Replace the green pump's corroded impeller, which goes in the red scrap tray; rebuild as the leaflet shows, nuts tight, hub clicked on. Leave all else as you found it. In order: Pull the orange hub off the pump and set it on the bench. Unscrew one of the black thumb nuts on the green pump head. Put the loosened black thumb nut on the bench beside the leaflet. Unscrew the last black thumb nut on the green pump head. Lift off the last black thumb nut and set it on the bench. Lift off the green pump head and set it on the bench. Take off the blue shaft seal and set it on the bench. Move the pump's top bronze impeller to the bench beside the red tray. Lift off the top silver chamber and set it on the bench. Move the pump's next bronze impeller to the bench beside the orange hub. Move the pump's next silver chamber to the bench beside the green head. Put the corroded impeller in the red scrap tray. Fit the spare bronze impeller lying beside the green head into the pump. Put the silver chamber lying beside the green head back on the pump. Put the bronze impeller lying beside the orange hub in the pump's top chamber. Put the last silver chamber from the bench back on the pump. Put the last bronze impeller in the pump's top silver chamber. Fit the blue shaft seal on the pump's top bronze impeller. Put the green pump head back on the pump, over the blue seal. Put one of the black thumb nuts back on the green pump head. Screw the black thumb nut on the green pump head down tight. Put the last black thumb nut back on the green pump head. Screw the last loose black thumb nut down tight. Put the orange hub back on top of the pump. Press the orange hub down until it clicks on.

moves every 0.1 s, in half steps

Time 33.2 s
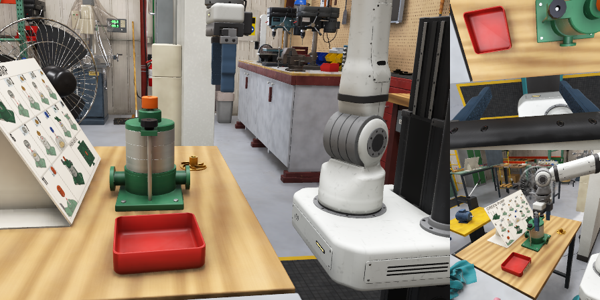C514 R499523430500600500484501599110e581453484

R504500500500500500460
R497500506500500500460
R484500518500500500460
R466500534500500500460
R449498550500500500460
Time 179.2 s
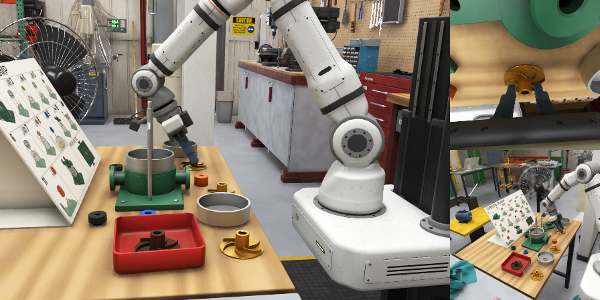C514 R482579513550586508484500599025e529467494

hold
hold
hold
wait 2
R502482500
R502458500
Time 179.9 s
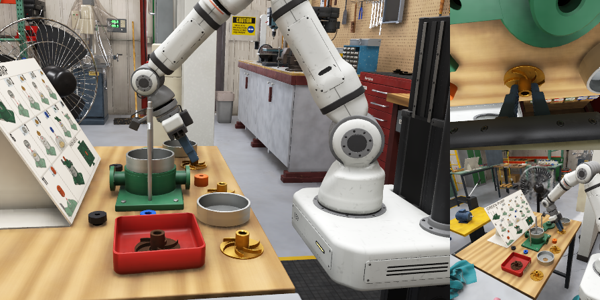C514 R482578513550586508484500599020e529467494

R502430498
R501412492
R496402484
R493400477
R490404465
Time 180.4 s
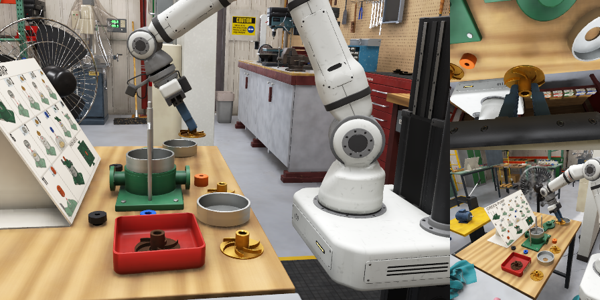C514 R481557510549587508484500599020e539462491

R487408455
R481414442
R478422434
R473432425
R472440417
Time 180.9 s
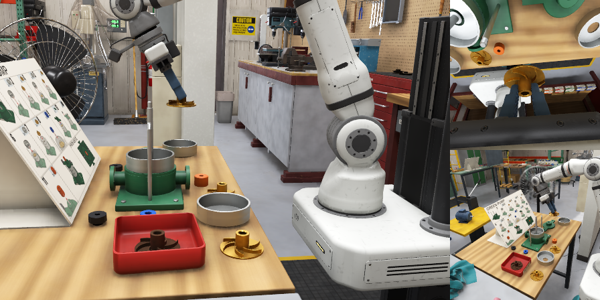C514 R475534493549587508484500599020e543460485

R469448409
R467454405
R467460403
R469466405
R474476418
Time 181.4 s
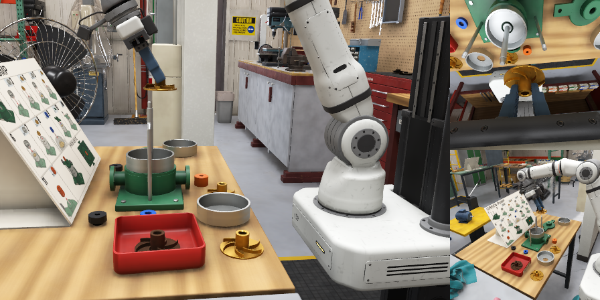C514 R466524469550586508484500599020e536463478

R481492438
R488514463
R496528480
R499524494
R502510500
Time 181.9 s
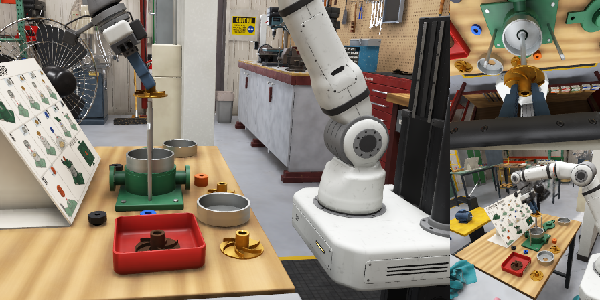C514 R464527462550586508484500599020e532465475

hold
hold
hold
R502510500
R502518500500500502500
R502526500
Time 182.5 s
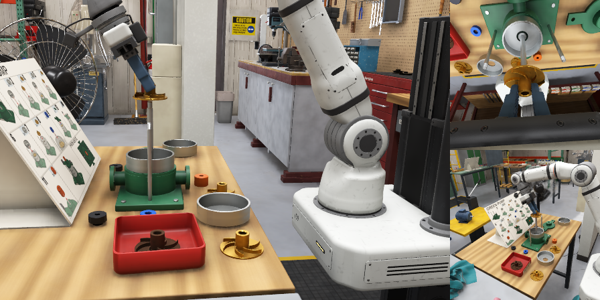C514 R464529462549587508484500599020e532465475

R502530502
R504544502
R502560502
R502572500
R502578500
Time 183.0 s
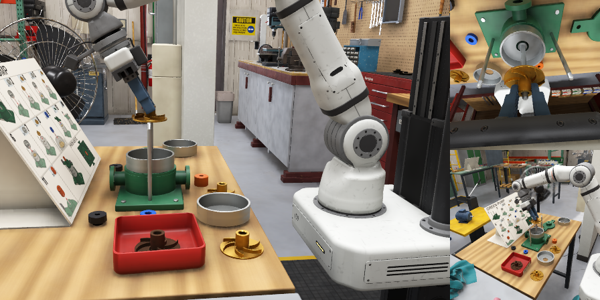C514 R463539462549587508484500599020e530466474

R504580500
R504578502
R502572502
R502564502
R502546500
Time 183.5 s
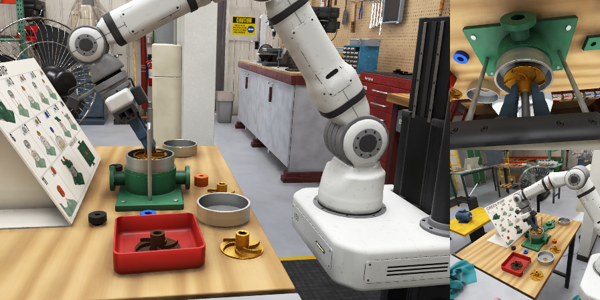C514 R463560462549587508484500599020e524470473

R504530500
R502514500
hold
hold
R504504502500500500516
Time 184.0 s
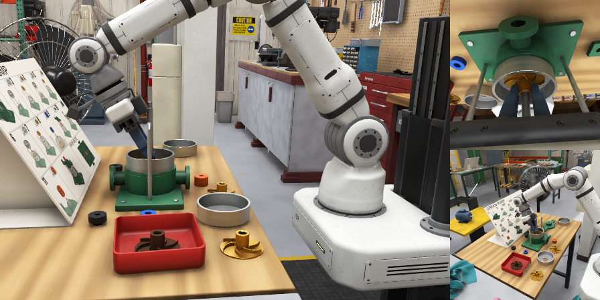C514 R463563462549587508484500599020e523471473

hold
hold
hold
hold
R502500500
R502488500
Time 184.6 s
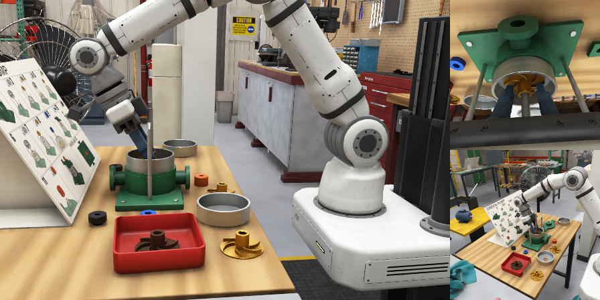C514 R463564462549587508484500599036e523471473

R502468500
R504440500
R502416500
R504402502
R502396502
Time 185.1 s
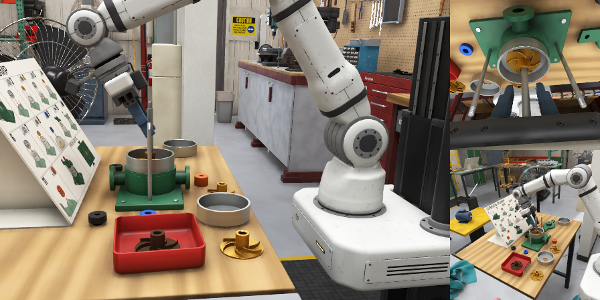C514 R463548462549587508484500599036e528467474

R504396502
R502396502
R505406509500500500540
R507422521500500500540
R507454541500500500540
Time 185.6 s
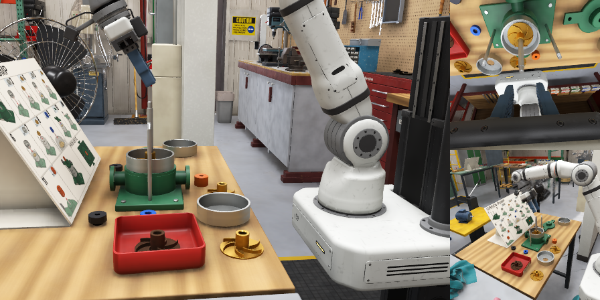C514 R463525463549587508484500599036e533464475

R509490561500500498540
R509526579500500498540
R511550591500500500540
R511562595502500500540
R511566597502500500537
